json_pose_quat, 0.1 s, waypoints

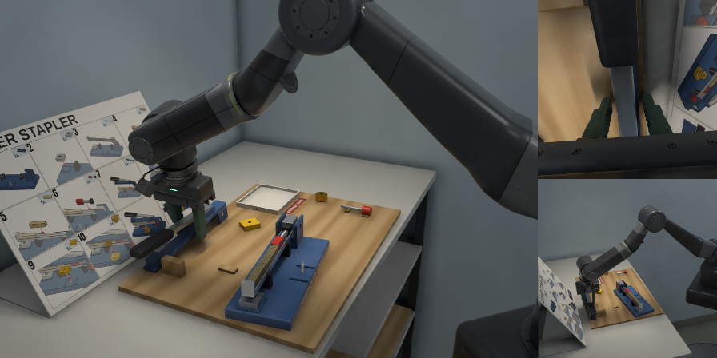R 583 428 875, 10 -10 -99, 72 69 0, 39. Base. Camera -324 558 1349, 88 -28 -38, -31 -95 -1
{"arm": {"position": [0.583, 0.428, 0.875], "rotation": [0.067, 0.392, 0.917, -0.028], "gripper": 0.039}, "base": [0.000, 0.000, 0.000]}

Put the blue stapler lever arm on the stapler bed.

{"arm": {"position": [0.584, 0.428, 0.875], "rotation": [0.065, 0.393, 0.917, -0.026], "gripper": 0.017}, "base": [0.001, 0.000, 0.000]}
